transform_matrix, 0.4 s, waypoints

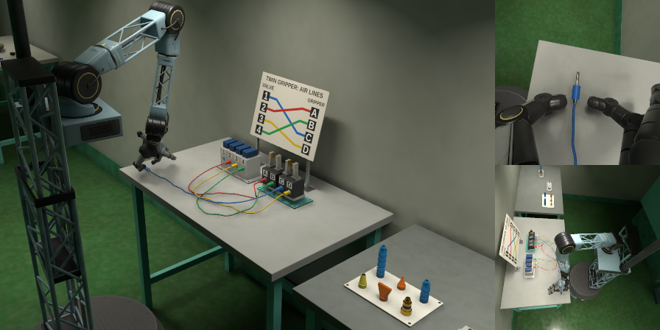R 435 337 32, 2 50 -87, 97 18 13, 33, tips 0 -29 158, 30 125 157, 0 27 160, -30 125 157. Base. Camera -448 -1943 1116, 48 77 -41, 85 -53 0
matrix: -0.224 0.974 0.021 0.435 0.846 0.184 0.500 0.337 0.484 0.130 -0.866 0.032; gripper: 0.033; thumb: 0.000 -0.029 0.158; index: 0.030 0.125 0.157; middle: 0.000 0.027 0.160; ring: -0.030 0.125 0.157
base: 0.000 0.000 0.000

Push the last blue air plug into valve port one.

matrix: -0.223 0.974 0.021 0.435 0.846 0.183 0.501 0.338 0.484 0.130 -0.865 0.029; gripper: 0.027; thumb: 0.000 -0.026 0.157; index: 0.030 0.122 0.159; middle: 0.000 0.021 0.158; ring: -0.030 0.122 0.159
base: 0.001 0.000 0.000
